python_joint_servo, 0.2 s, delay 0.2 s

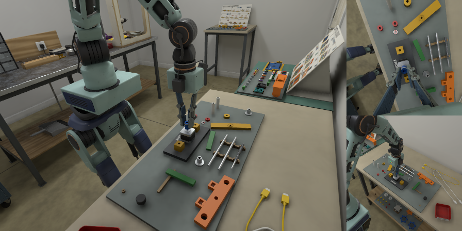R joints 26 24 30 119 -19 41 -74, 443 -5 104, 0 0 -100, 100 -1 0, 18. Torso joints 398. Base. Camera 714 -480 475, -48 70 -53, 85 53 -7
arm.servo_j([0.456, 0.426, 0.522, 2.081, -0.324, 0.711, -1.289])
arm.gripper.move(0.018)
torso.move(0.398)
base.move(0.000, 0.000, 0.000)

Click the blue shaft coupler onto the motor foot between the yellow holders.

arm.servo_j([0.456, 0.427, 0.522, 2.079, -0.324, 0.713, -1.289])
arm.gripper.move(0.033)
